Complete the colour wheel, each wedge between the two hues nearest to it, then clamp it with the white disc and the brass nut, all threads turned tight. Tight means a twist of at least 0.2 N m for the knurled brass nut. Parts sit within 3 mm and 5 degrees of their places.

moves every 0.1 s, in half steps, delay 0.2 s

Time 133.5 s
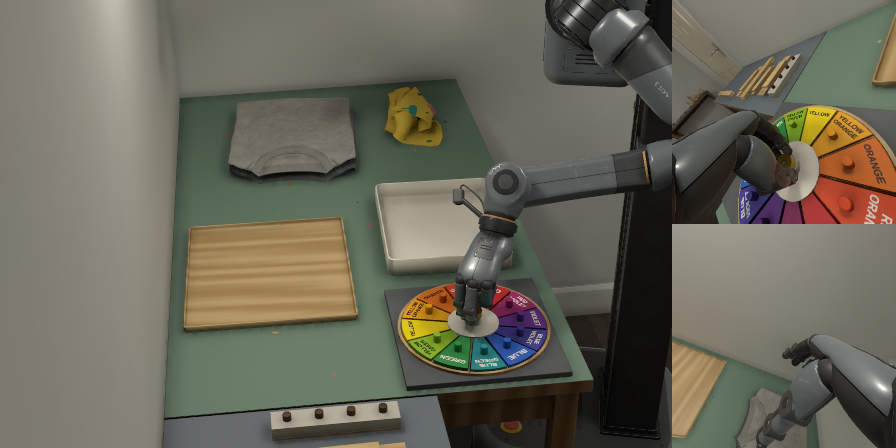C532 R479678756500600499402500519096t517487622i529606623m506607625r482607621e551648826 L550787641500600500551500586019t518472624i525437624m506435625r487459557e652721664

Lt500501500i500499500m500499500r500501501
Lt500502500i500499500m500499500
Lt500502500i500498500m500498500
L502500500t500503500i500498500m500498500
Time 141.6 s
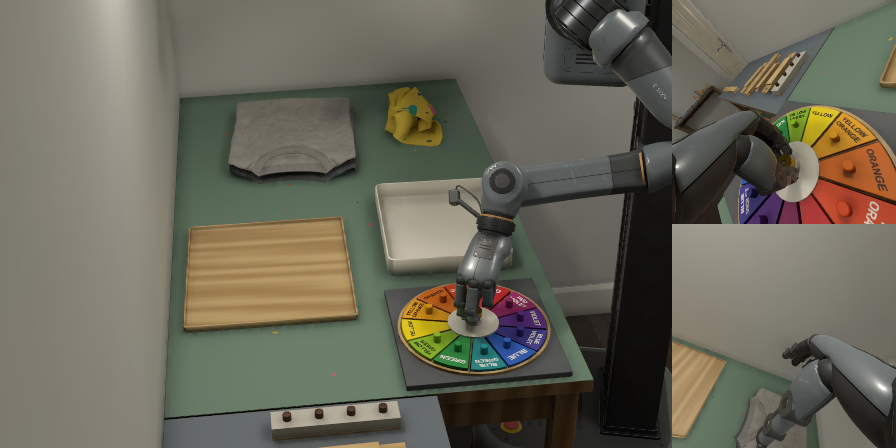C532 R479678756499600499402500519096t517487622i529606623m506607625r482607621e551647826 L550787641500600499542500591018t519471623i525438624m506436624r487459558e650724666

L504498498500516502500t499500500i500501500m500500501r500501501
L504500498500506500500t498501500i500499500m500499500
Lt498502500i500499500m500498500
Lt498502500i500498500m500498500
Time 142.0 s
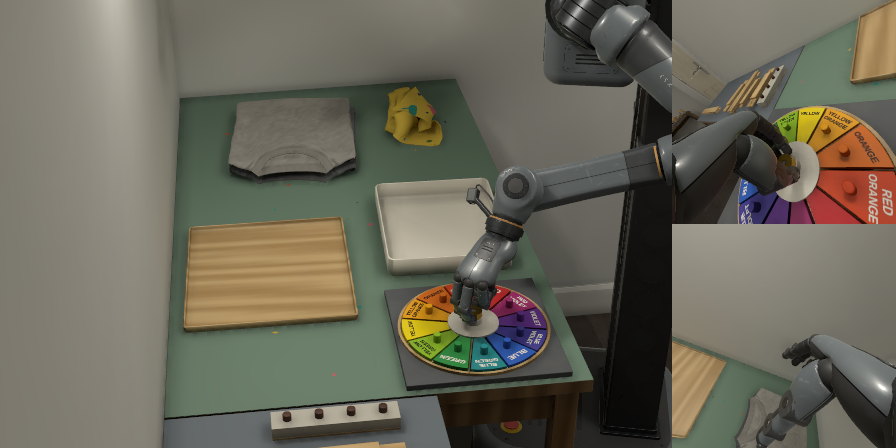C532 R479678756500600499402500519096t517487622i529606623m506607625r482607621e551648826 L551787641500600500563500578020t521472623i525436624m506435625r487459557e654716661

Lt499502500i500498500m500497500
L500500500t498507500i501493500m500494500r500500503
Lt498506500i501492500r500501505
Lt498504500i501494500m500496500r500501506
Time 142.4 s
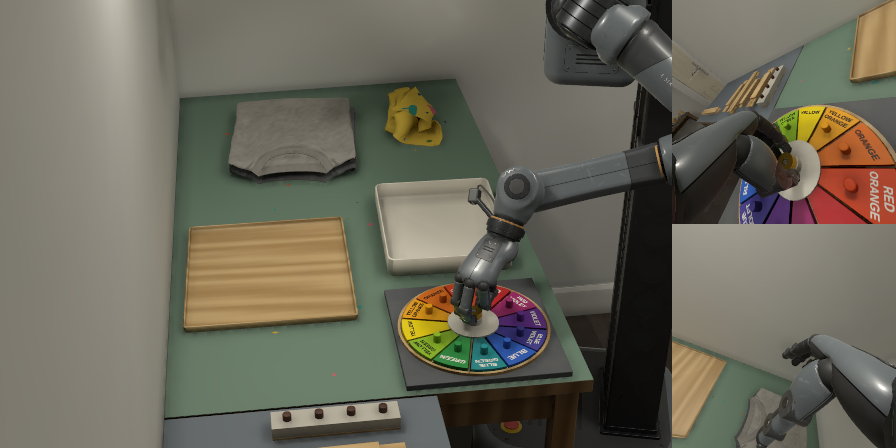C532 R479678756499600499402500519096t517487622i529606623m506607625r482607621e551647825 L551787641500600500564500577026t520475623i525433624m506432624r487459558e655716661

Li500498500r500500505
L500500500500488500500t499500500r500500504
L500500500500468500500e488534519
L498500500500448500500
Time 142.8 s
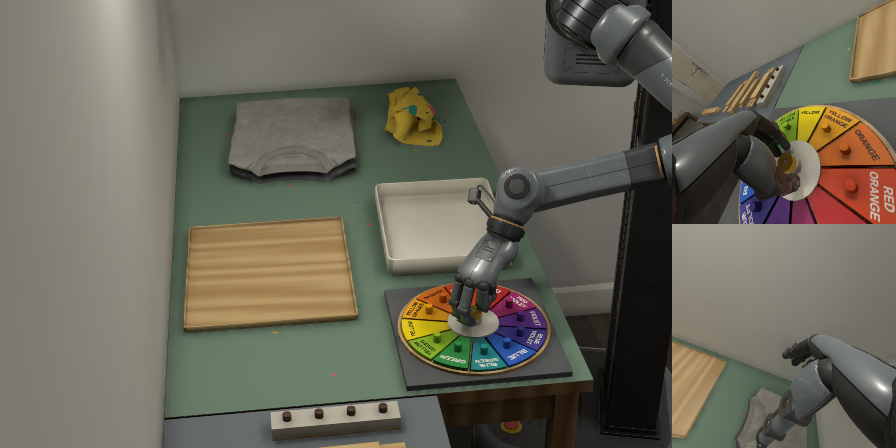C532 R479678756499600499402500519096t517487622i529606623m506607625r482607621e551647825 L551787641500600500564500577036t518480624i526426624m506427624r487460564e655716661

L496498498500432500500
L496498498500420500500e442584549
L498500498498416500500
L500500498498422498500
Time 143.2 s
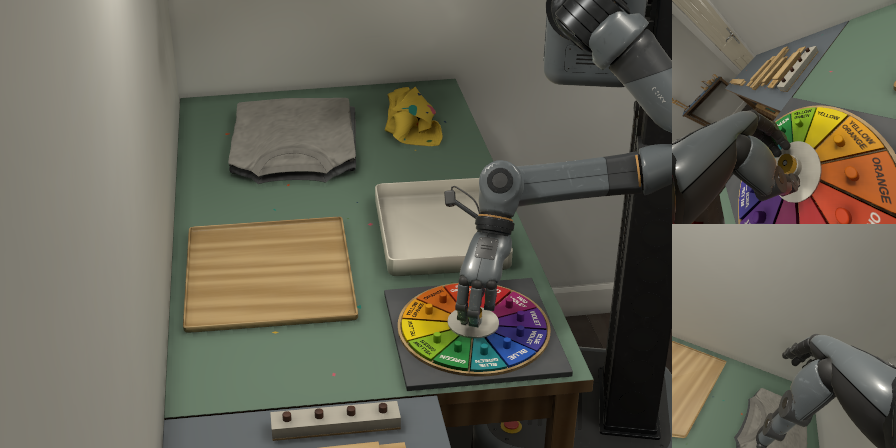C532 R479678756499600499402500519096t517487622i529606623m506607625r482607621e551648825 L551787640499600500526500596036t517480624i526427624m506427624r487460566e649727668

L500500498500434498500e433556536
L500500500500456498500
L500500500500478498500
hold
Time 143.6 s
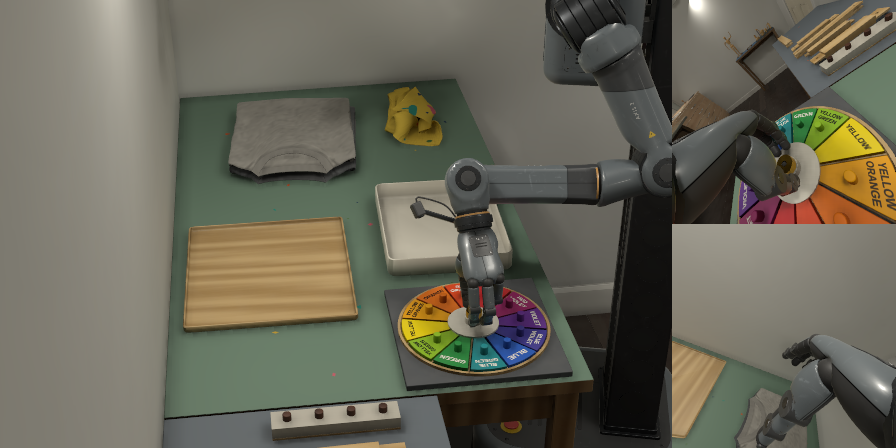C532 R479678756499600499402500519096t517487622i529606623m506607625r482607621e551647826 L550787640499600500474500597036t517480624i526427624m506427624r487460566e635742678

hold
hold
hold
hold
L498500498
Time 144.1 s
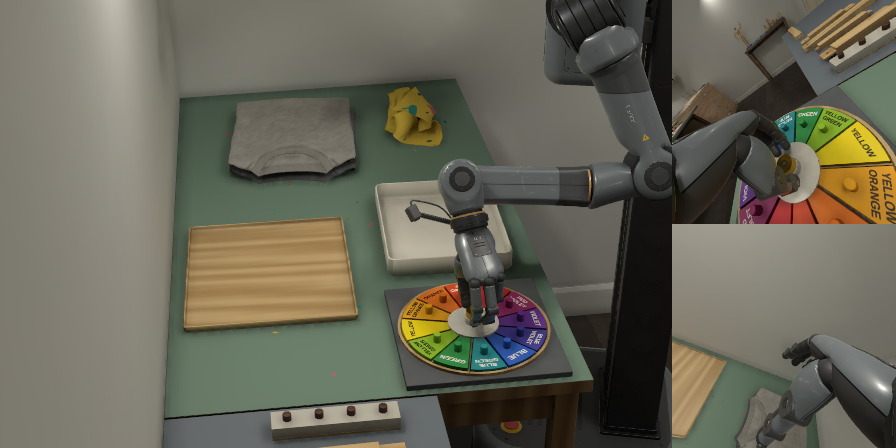C532 R479678756499600499402500519096t517487622i529606623m506607625r482607621e551648826 L550787640500600500469500595036t517480624i526427624m506427624r487460566e632744679

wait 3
Lt500494500i500504500m500505500
Lt500489500i499510500m500511500
Lt500497500i500501500m500501500
Lt501487497i500504499m500504498r500499498
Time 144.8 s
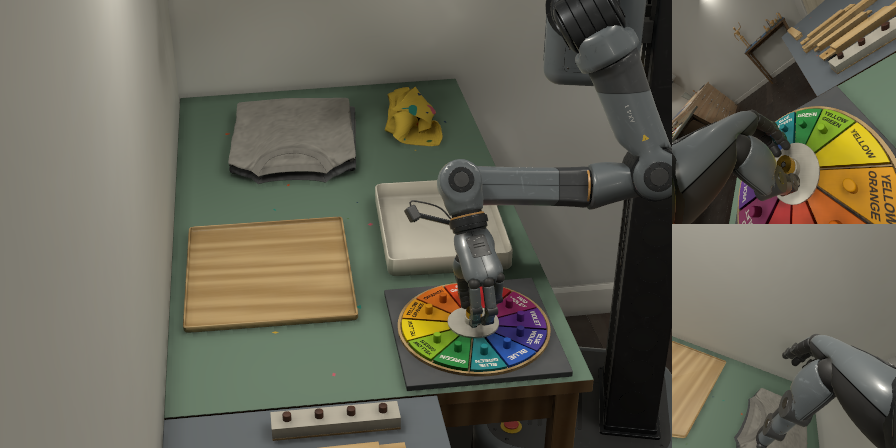C532 R479678756499600499402500519096t517487622i529606623m506607625r482607621e551648825 L550787640500600500469500595036t517480624i526427624m506427624r487460566e632744679

Lt502475491i499509497m500509495r500500497
Lt504467487i499515496m500514494r500500497
Lr500500497
Lt504468487i499511497m500516494r500500497
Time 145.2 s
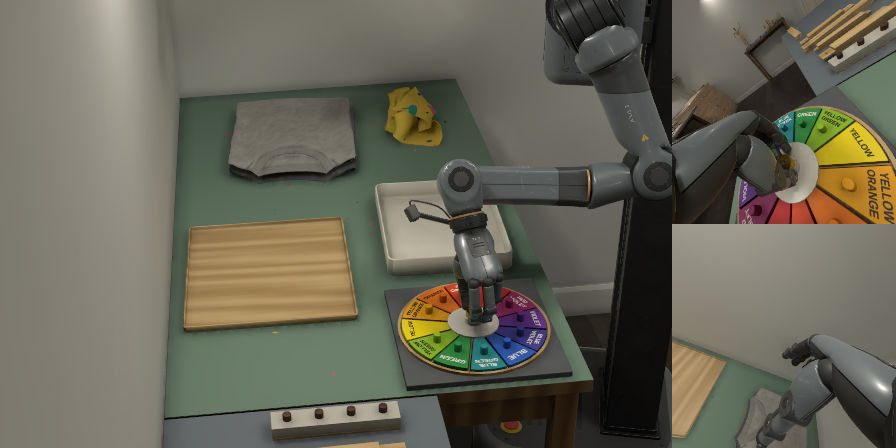C532 R479678756499600499402500519096t517487622i529606623m506607625r482607621e551648826 L550787640500600500469500595023t517473623i525433624m506433624r487459565e632744679

L502498496498508500500r500500497
L504498498498522500500t503469487r500500497
L504498498500538502500t502470488i499510497m500515495
L502500498500550500500t502472489i499509497m500513495r500499497e552458468
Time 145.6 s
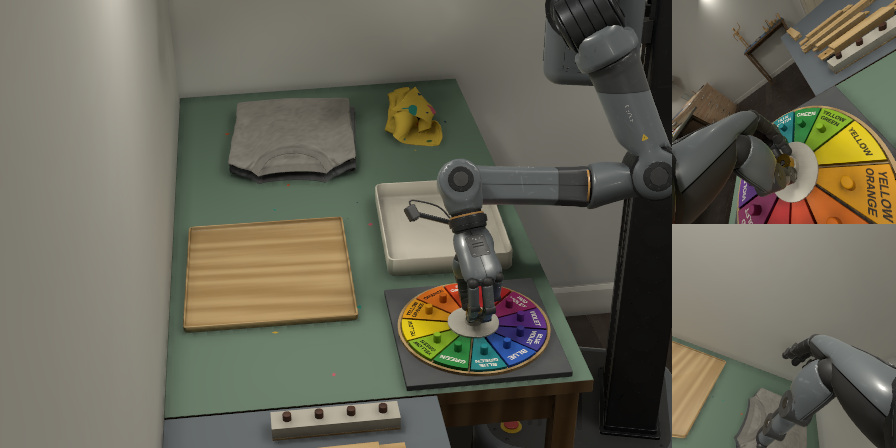C532 R479678756500600499402500519096t517487622i529606623m506607625r482607621e551648826 L550787641500600500471500596018t518470623i525438623m506434623r487460561e632743679

L504500498500556500500t501475490i499508497
L504500498500560500500t499477492i500506498m500511496
L504500498500556500500t497479492i500505498m500510496r500499499
L504500498500546500500t495480493e538448468
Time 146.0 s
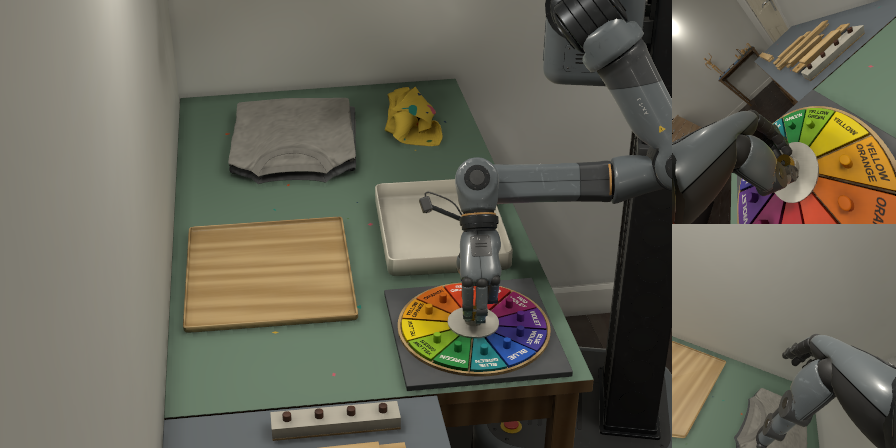C532 R479678756500600499402500519096t517487622i529606623m506607625r482607621e551647826 L550787641500600500499500600017t520470623i525438623m506435624r487459558e642736673

L504498498502532500500t497490497i500503499m500505498
Lt499500500i500501500m500501500r500501500
L504500498500506500500t499501500i500499500m500499500
Lt498502500i500499500m500498500
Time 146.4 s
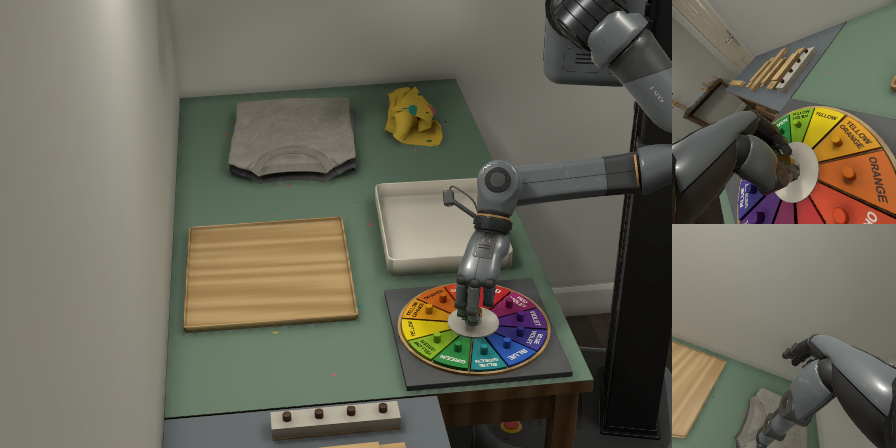C532 R479678756500600499402500519096t517487622i529606623m506607625r482607621e551647826 L550787641500600500536500593016t523469623i525437623m506435624r487458557e649726667

Lt498502500i500498500m500497500
Lt498502500i500498500m500497500
Lt496508500i501492500m500494500r500501504
Lt494509500i501491501r500501505
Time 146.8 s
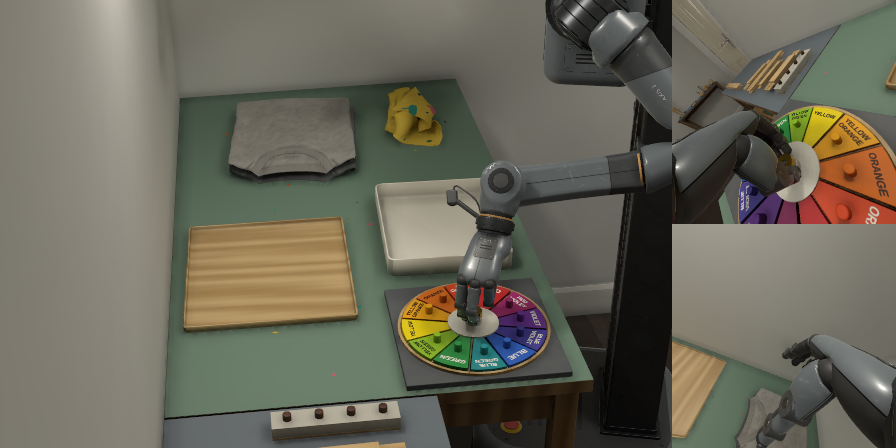C532 R479678756499600499402500519096t517487622i529606623m506607625r482607621e551647826 L551787641500600500538500593021t523472623i525435623m506433624r487459557e650725667

Lt495507500i501494501r500500507
Lt497502501m500499501r500500505
L500498500500486500500r500500504
L498498498500462500500t500499500
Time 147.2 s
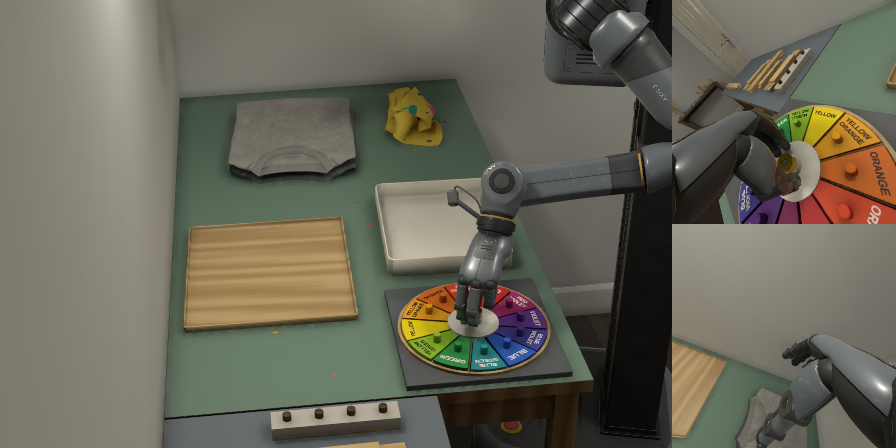C532 R479678756499600499402500519096t517487622i529606623m506607625r482607621e551647825 L551787641500600500538500592037t518480623i526427624m506427624r487460562e650725667

L498500498500438500500r500500502e451564537
L498500498500418500500
L498500498500416500500
L498500500500428500500e425554535
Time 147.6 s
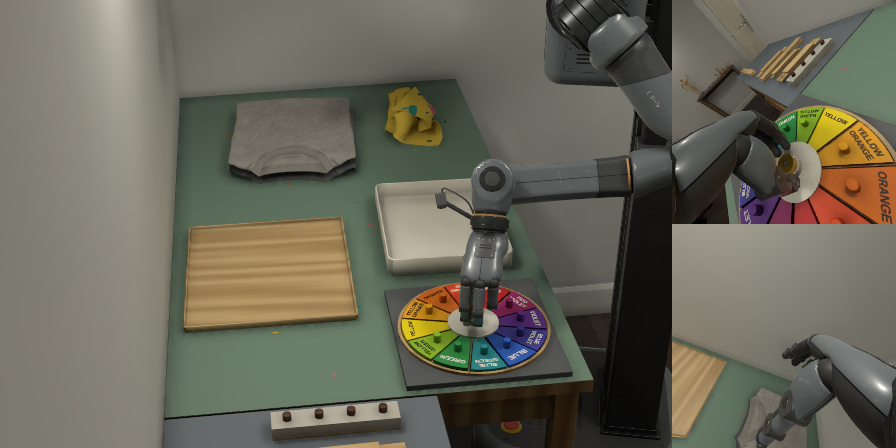C532 R479678756499600499402500519096t517487622i529606623m506607625r482607621e551647825 L551787640500600500520500598037t517480624i526427624m506427625r487460566e645733671

L500500500498450498500e446528510
L500500500498476498500
hold
hold
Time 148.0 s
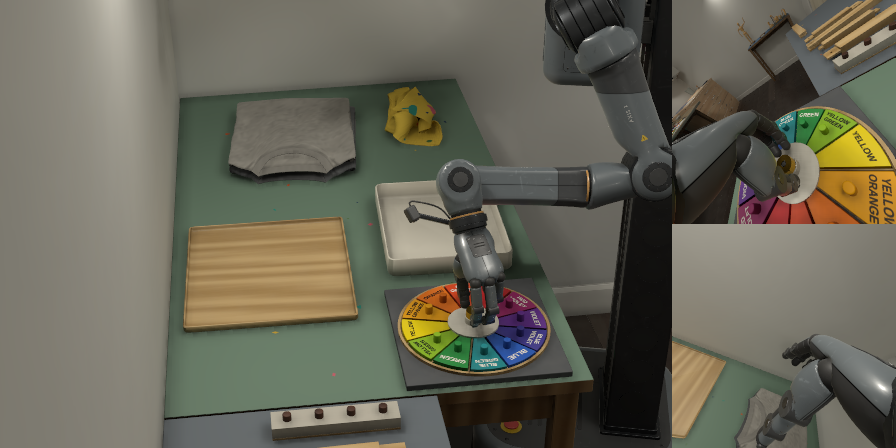C532 R479678756499600499402500519096t517487622i529606623m506607625r482607621e551648826 L550787640499600500466500594037t517480623i526427624m506427625r487460567e630744679

hold
Lt500495500i500505500m500506500
Lt500489500i499510500
Li499510500m500506500
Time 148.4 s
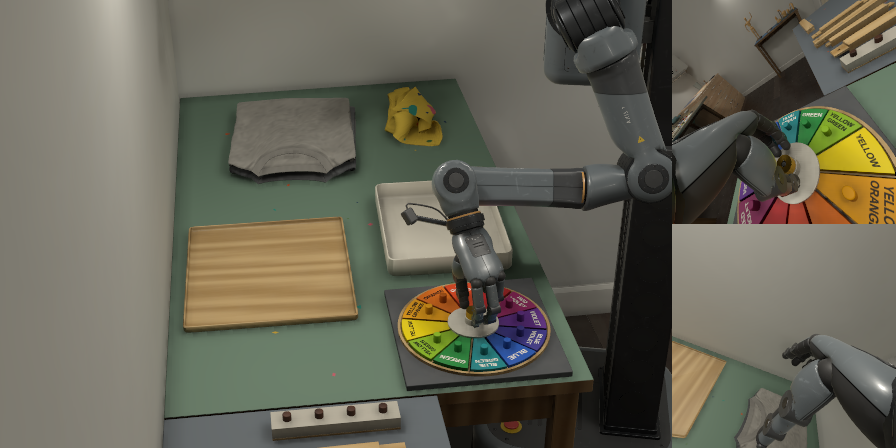C532 R479678756499600499402500519096t517487622i529606623m506607625r482607621e551647826 L550787640500600500460500592036t517480623i526427624m506427625r487460567e629745679

Lt500497500i500504500m500506500
Lt500498499m500502499
Lt501487496i500504498m500506497r500500498
Lt502479493i499508497m500509495r500500497
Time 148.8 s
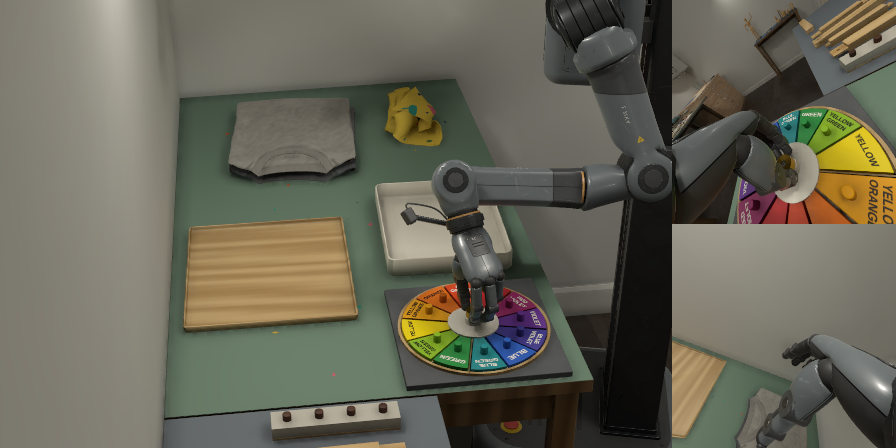C532 R479678756499600499402500519096t517487622i529606623m506607625r482607621e551647826 L550787640500600500460500592022t517474624i525436625m506435625r487460567e629745679

Lt501487497i500504499m500505498
L502498498500508500500t501485496i500504499m500506498r500500497
L502498500500522500500t501482495i500506499m500508497r500500497
L502498500500536500500t501479493i499507498m500510496r500500497
L504498500500548500500t501477492i499509497m500511496r500500497e552460466
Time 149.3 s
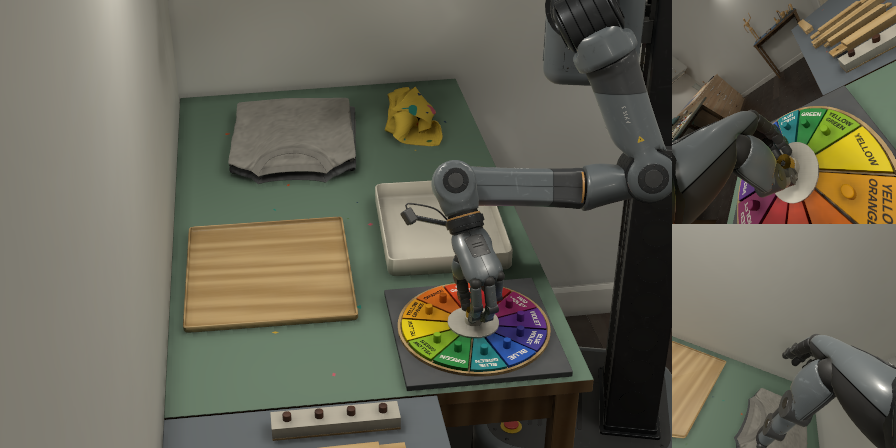C532 R479678756500600499402500519096t517487622i529606623m506607625r482607621e551647826 L550787640500600500462500593019t518472623i525437624m506435624r487460564e630744678

L504498500500556500500t500476491i499510496m500511495r500500497
L502498500500562500500t498476491
L502498500502556502500t496477492m500510496r500499498
L500498502502546502500m500508497
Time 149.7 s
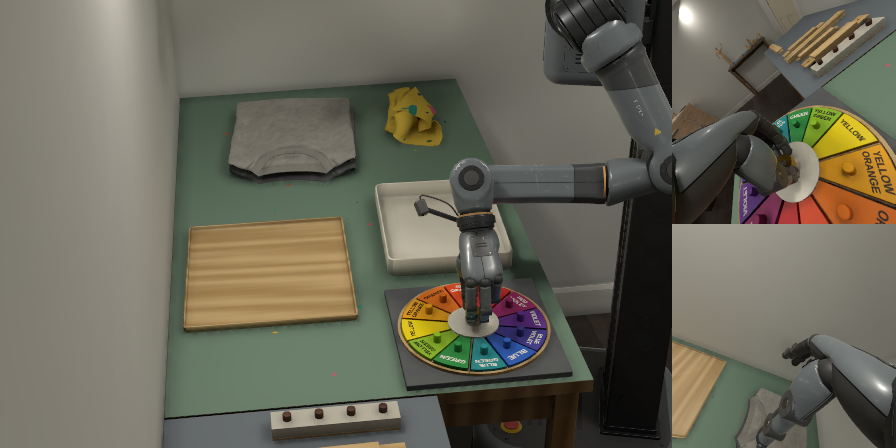C532 R479678756500600499402500519096t517487622i529606623m506607625r482607621e551647826 L551787641501600500493500600018t522471623i525437624m506436624r487460560e639737673

L500498500500534500500t497489497i500506499m500505499e527462475
L502500500t500501500i500499500m500501499r500501501
L504500500t500502500i500498500m500500499
Lt499502500i500497500m500499499
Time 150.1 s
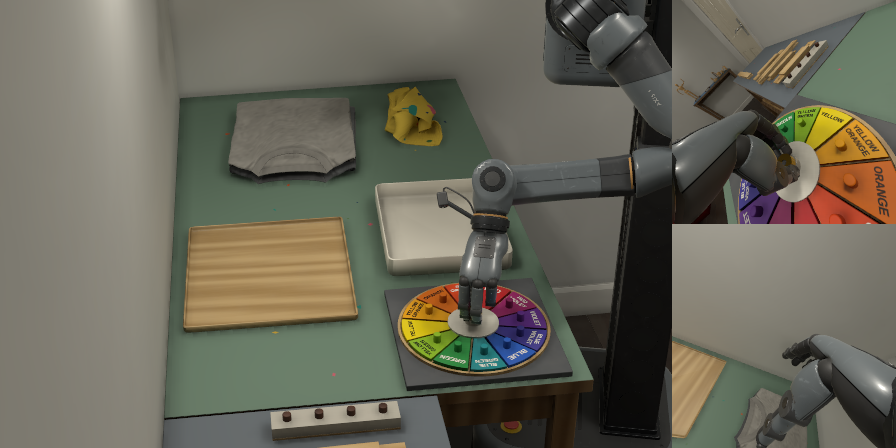C532 R479678756500600499402500519096t517487622i529606623m506607625r482607621e551647826 L550787641500600500526500596017t522470623i525437624m506436624r487459558e647728667

Lt499502500i500497500m500498500
Lt499503500i500497500m500498500
Lt497507500i501494500m500494500r500500503
Lt496506501m500494501r500500505
